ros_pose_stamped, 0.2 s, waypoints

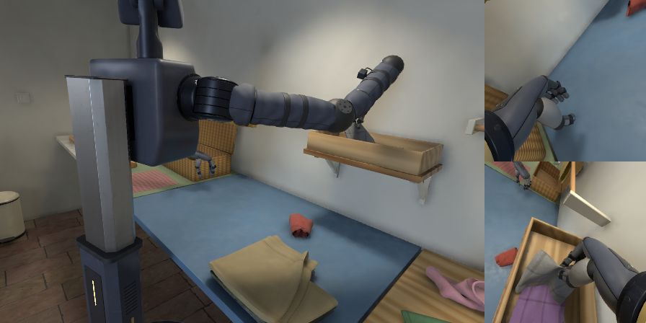R 581 -482 439, -4 -5 -100, 57 82 -6, 0, tips 15 33 124, 17 49 125, 6 45 63, -10 43 56, -22 42 51. L 531 186 108, 11 -10 -99, -75 65 -15, 36, tips 15 -21 125, 21 -73 125, 4 -72 125, -13 -73 122, -27 -75 109. Base. Camera -486 -649 556, 82 50 -27, 53 -84 5
right_pose: {position: {x: 0.5807, y: -0.4820, z: 0.4389}, orientation: {x: -0.300, y: -0.953, z: 0.029, w: 0.010}}
right_gripper: {position: 0.0000}
right_thumb: {thumb_x: 0.0151, thumb_y: 0.0326, thumb_z: 0.1241}
right_index: {index_x: 0.0170, index_y: 0.0489, index_z: 0.1249}
right_middle: {middle_x: 0.0062, middle_y: 0.0448, middle_z: 0.0626}
right_ring: {ring_x: -0.0101, ring_y: 0.0434, ring_z: 0.0557}
right_little: {little_x: -0.0218, little_y: 0.0417, little_z: 0.0510}
left_pose: {position: {x: 0.5313, y: 0.1856, z: 0.1077}, orientation: {x: -0.413, y: 0.908, z: -0.067, w: 0.029}}
left_gripper: {position: 0.0361}
left_thumb: {thumb_x: 0.0150, thumb_y: -0.0213, thumb_z: 0.1246}
left_index: {index_x: 0.0209, index_y: -0.0726, index_z: 0.1252}
left_middle: {middle_x: 0.0041, middle_y: -0.0722, middle_z: 0.1251}
left_ring: {ring_x: -0.0126, ring_y: -0.0729, ring_z: 0.1218}
left_little: {little_x: -0.0273, little_y: -0.0753, little_z: 0.1088}
base: {forward: 0.0000, left: 0.0000, turn_left: 0.000}

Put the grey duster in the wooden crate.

right_pose: {position: {x: 0.5850, y: -0.4704, z: 0.4318}, orientation: {x: -0.313, y: -0.950, z: 0.024, w: 0.007}}
right_thumb: {thumb_x: 0.0184, thumb_y: 0.0615, thumb_z: 0.1120}
right_index: {index_x: 0.0231, index_y: 0.0203, index_z: 0.1087}
right_middle: {middle_x: 0.0062, middle_y: 0.0446, middle_z: 0.0632}
right_ring: {ring_x: -0.0102, ring_y: 0.0437, ring_z: 0.0555}
right_little: {little_x: -0.0212, little_y: 0.0408, little_z: 0.0517}
left_pose: {position: {x: 0.5306, y: 0.1852, z: 0.1080}, orientation: {x: -0.418, y: 0.905, z: -0.071, w: 0.027}}
left_gripper: {position: 0.0366}
left_thumb: {thumb_x: 0.0149, thumb_y: -0.0206, thumb_z: 0.1248}
left_index: {index_x: 0.0207, index_y: -0.0725, index_z: 0.1251}
left_middle: {middle_x: 0.0041, middle_y: -0.0723, middle_z: 0.1251}
left_ring: {ring_x: -0.0127, ring_y: -0.0733, ring_z: 0.1219}
base: {forward: 0.0001, left: 0.0000, turn_left: 0.000}
